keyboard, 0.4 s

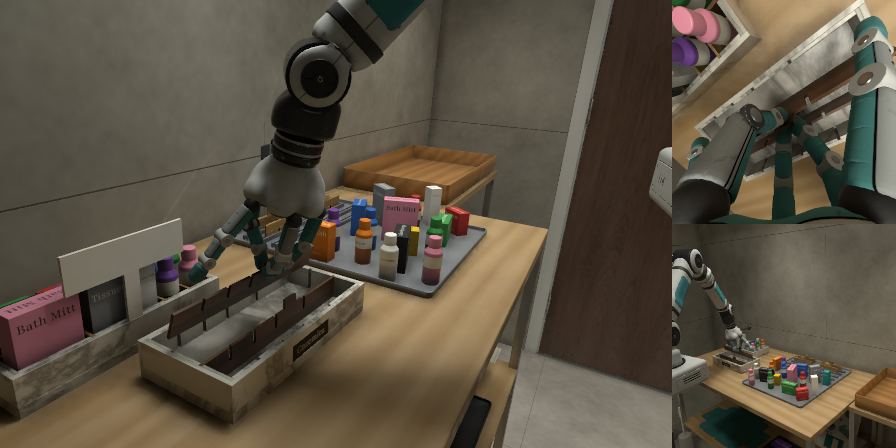R -78 254 571, -23 97 9, 83 24 -50, 1, tips 0 -7 146, 94 -31 143, 6 7 147, -6 7 147, -95 -31 143. Base. Camera 354, 1 32 95, 100 -5 0

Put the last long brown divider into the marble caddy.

> d2 f6 s1 k1 l1 x1
